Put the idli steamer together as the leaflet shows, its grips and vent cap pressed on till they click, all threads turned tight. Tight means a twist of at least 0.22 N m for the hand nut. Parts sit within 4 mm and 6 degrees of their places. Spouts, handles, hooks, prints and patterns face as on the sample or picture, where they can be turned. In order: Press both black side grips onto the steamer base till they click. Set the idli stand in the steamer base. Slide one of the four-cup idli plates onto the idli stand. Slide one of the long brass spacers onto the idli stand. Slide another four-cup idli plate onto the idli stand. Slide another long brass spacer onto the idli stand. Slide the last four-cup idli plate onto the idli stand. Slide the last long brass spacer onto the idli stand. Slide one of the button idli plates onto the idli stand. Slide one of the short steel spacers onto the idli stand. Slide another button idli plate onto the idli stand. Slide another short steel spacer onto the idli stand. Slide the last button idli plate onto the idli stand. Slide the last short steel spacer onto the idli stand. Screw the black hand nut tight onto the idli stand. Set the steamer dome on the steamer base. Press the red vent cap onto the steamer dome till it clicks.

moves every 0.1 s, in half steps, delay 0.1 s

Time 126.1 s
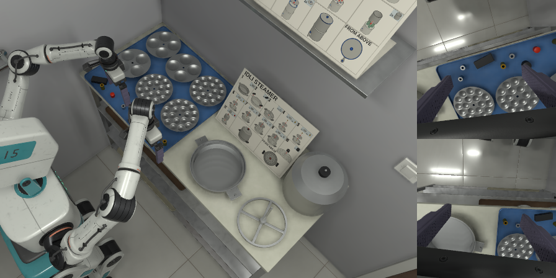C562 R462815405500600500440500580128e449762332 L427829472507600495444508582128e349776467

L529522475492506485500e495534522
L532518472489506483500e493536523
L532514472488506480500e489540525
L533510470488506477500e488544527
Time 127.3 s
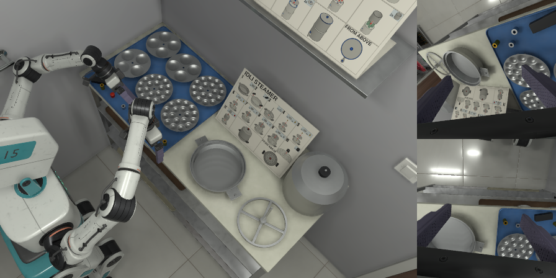C562 R462815405500600500439500580128e449762332 L447825458563572472470556578128e337809482

R499500502 L499500502500500500500
hold
hold
hold
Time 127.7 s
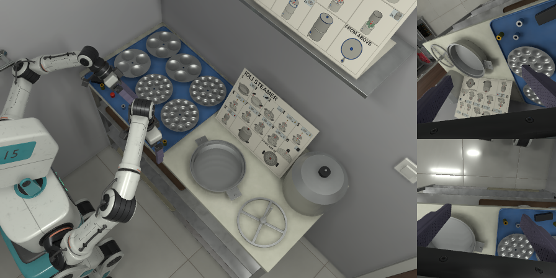C562 R462815405500600500440500580128e449762332 L447825458563572472470556578128e337809482

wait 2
B500500495
B500500484
B500500469
R503500497 B500500454
L502500497 B500500443
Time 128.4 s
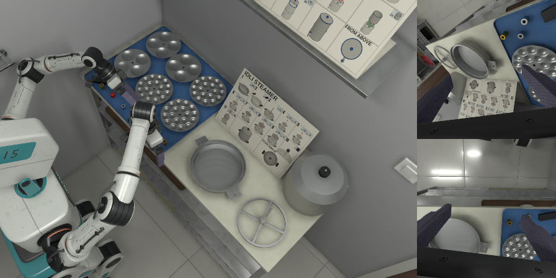C562 R464815400500600500444500583128e448762328 L452825454562572469474556579128e343809483

R501500498 B500500435
L501500498 B500500431
B500500431
B500500435
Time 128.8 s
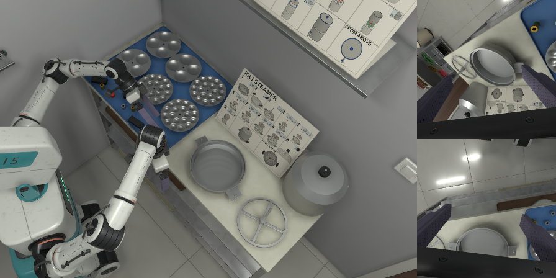C562 R472815377500600500461500592128e442762310 L470825433554572457490556582128e369808483

B500500442
B500500453
L499500502 B500500466
R499500502 B500500481
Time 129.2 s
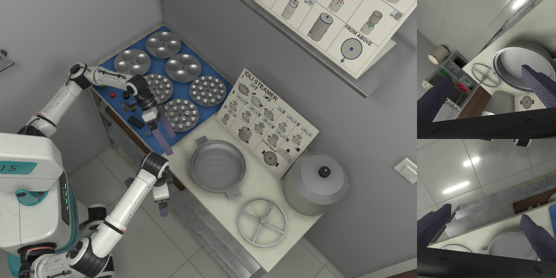C562 R475815354500600500479500598128e432762293 L484825409545573448506556583128e396808477

L499500504
R499500504
hold
hold
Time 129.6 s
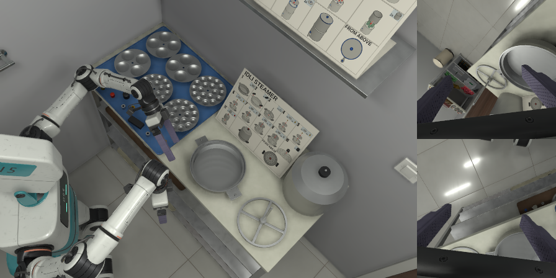C562 R475815352500600500481500598128e431762293 L485825407544572447508556583128e397808477

hold
hold
L503500503499498498500
L512498509497494495500
L519494515496490493500
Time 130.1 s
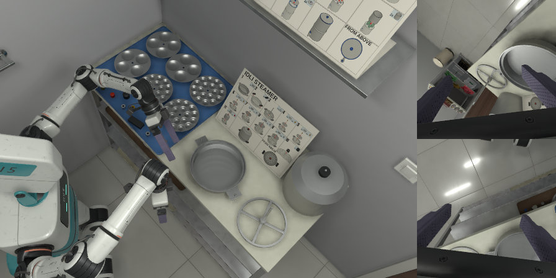C562 R475815352500600500481500598128e431762293 L485825407545572447508556582128e397809477

L526490521495486488500
L533486527494480484500
L536480536491478479500e478520515
L539474543487476476500e475528517
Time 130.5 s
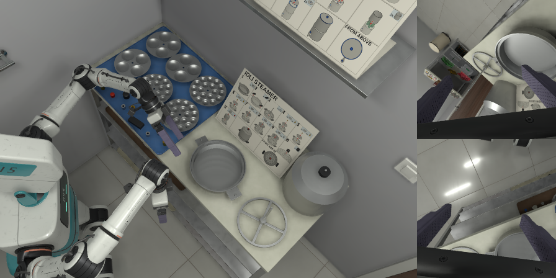C562 R475815352500600500481500598128e431762293 L491823412556566450503559581128e394810479

L539466549486474472500
L536456554485474468500
L529444559484474463500
L518434560485476459500
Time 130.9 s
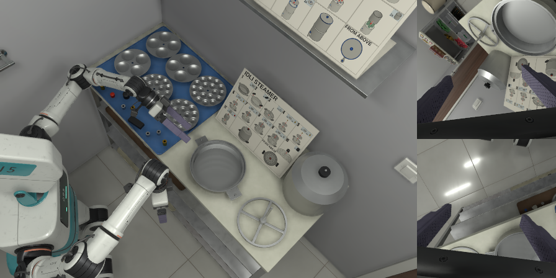C562 R475815352500600500481500598128e431761293 L499815422577547457502566575128e387815483

L503424556487480453500e450524520
L490416547490486450500
L487406528497494446500
L497398497515502440500e489500503
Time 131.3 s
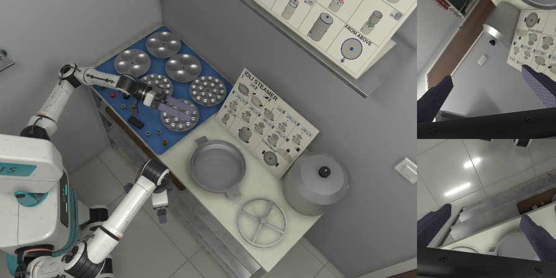C562 R475815352500600500481500598128e431762293 L501799435593513467515571569128e376820487

L510404459536508437500e524490496
Re498500500 L513412429551512436500e544482488
L505426406560516434500
L488438390566518434500
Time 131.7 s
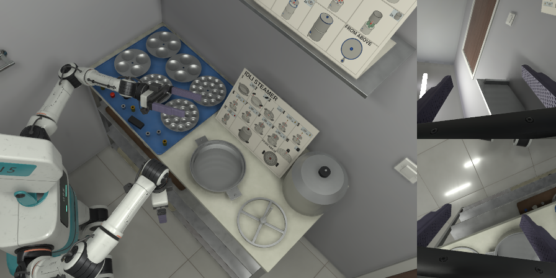C562 R475815352500600500481500598128e431762293 L502778427589478460546538580128e379818486

L470454381570520433500e544464480
L456474378575520432500e538468481
L449504380580522435500e534464480
L447532388583524438500e528454478
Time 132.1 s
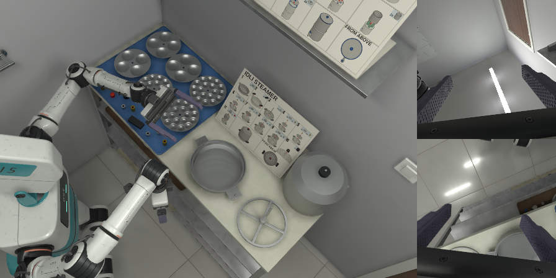C562 R475815352500600500481500598128e431762293 L495768398561468428558456569128e390808481

L452564402586524445500e524452477
L459588424587524449500e520452476
L469606451588524454500e519450474
L480614481588524460500e513446472
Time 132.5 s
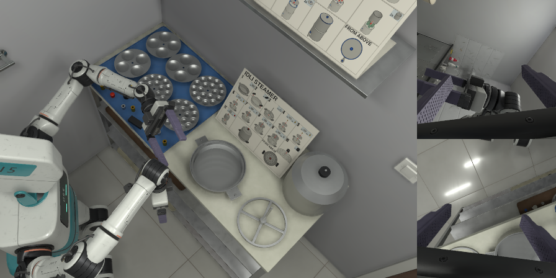C562 R475815352500600500481500598128e431762293 L485780380541498409540410520128e394800477

L489616512586522468500
L498610541585518474500
L504598565581514479500
L508582584578512484500
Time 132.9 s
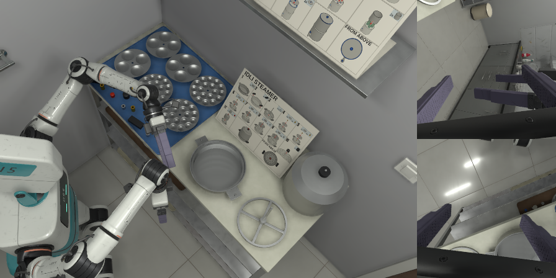C562 R475815352500600500481500598128e431762293 L483808383531554422510416447128e397787470

L511562597575508488500
L511544604568506490500
L509526605561502495500
L506512602556500497500
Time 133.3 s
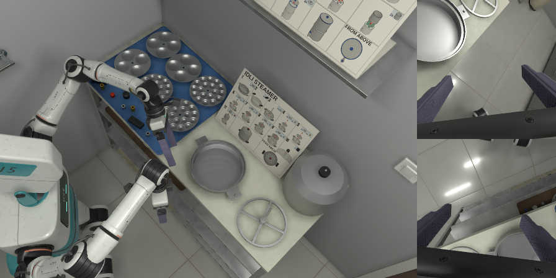C562 R475815352500600500481500598128e431762293 L485821405533584458499456410128e396779465

L504500592549498500500
L501494579539498499500
L498490565533498500500
L497488553525496500500
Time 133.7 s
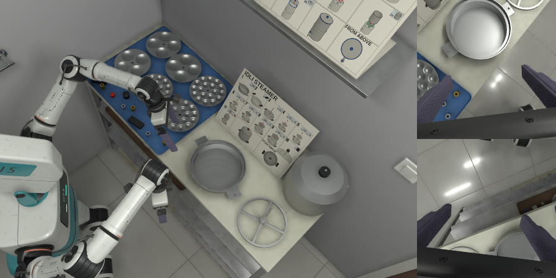C562 R475815352500600500481500598128e431762293 L485821423534593487500486401128e395774462

L500492535516496500500
L500496516508498500500
hold
L500500500
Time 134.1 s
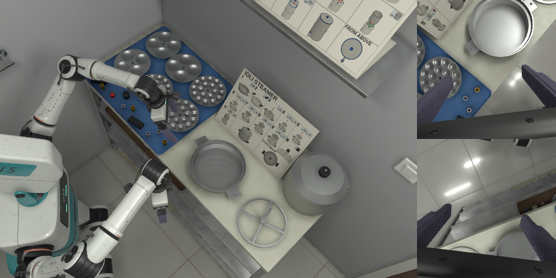C562 R475815352500600500481500598128e431762293 L485819431534594500502500400128e395772460

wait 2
B501500500
B507500500
B518500500
B531500500
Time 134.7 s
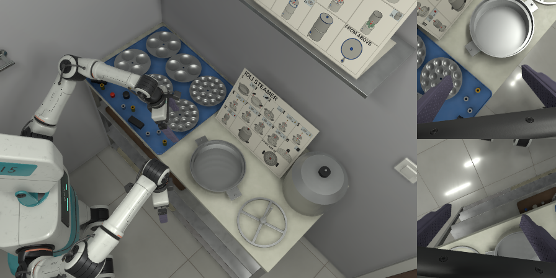C562 R478815353500600500481500598128e434761294 L488818432535594500502500400128e398772461

B542500499
B550500499
B557500499
B561500499
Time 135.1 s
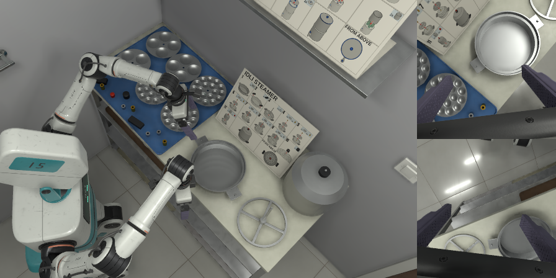C562 R499815357500600500481500598128e455762298 L510819436534594500502499400128e419772465

B563500499
B562500499
B560500499
B555500499
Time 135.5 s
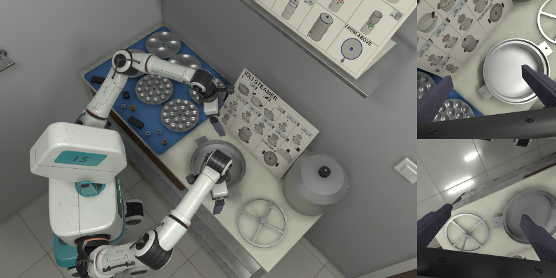C562 R527815362500600500482500598128e482762303 L537819441534594500501499400128e447772470

B547500499
B537500500
B527500500
B515500500
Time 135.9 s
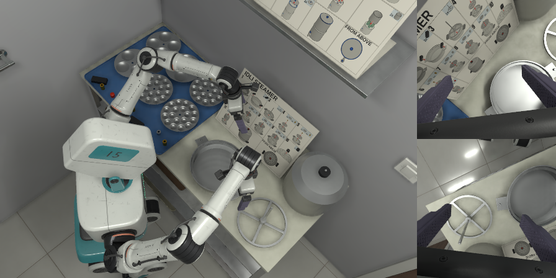C562 R544815365500600500482500598128e500762306 L555819444534594500501499400128e465772473

B505500501
B500500506
B499500514
B499500522
